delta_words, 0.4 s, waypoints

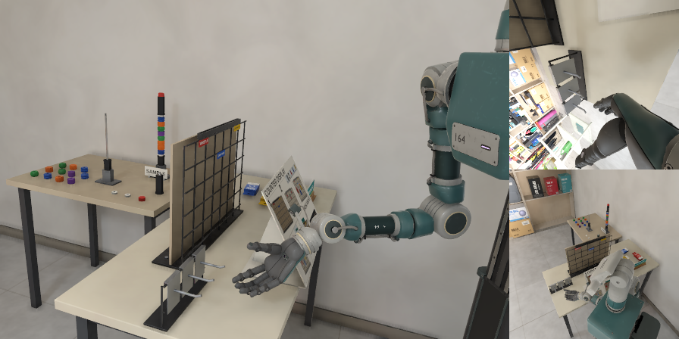R 12 474 797, -84 -12 -52, -24 96 16, 94, tips 15 -8 124, 21 101 126, 4 102 125, -12 102 122, -28 102 104. Base. Camera 623, 2 29 96, 100 -7 0

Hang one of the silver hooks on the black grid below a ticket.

R left 9 down 6 away 3 tipnear 2 cw 8 tipright 2t500500500i500500500m500500500r500500500l500500500 B500500500
